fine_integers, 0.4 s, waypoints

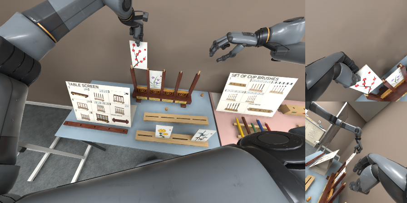R 500 -401 453, 24 43 -87, 44 75 49, 31, tips 17 23 124, 26 70 124, 6 70 124, -13 40 67. L 687 -59 460, 7 2 -100, -90 43 -6, 0, tips 17 -39 123, 24 -54 124, 6 -53 124, -14 -43 57. Base. Head -12 55. Camera 121 -15 723, 56 -12 -82, -21 -98 0
49950,-40140,45272,7574,28245,7462,3059,1651,2306,12357,2563,7007,12444,560,7023,12447,-1309,4011,6680,68734,-5907,46023,-16416,25970,-374,0,1705,-3868,12290,2414,-5435,12448,560,-5298,12443,-1357,-4298,5664,0,0,0,-2082,9602

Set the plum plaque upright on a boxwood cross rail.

49917,-40135,45304,7587,28278,7482,3063,1662,2328,12353,2580,7054,12447,560,7028,12443,-1329,4013,6662,68669,-6106,45276,-16458,26017,-490,0,2140,-6871,10791,2216,-3551,11553,560,-3666,11445,-1348,-4307,5666,34,0,6,-2087,9602
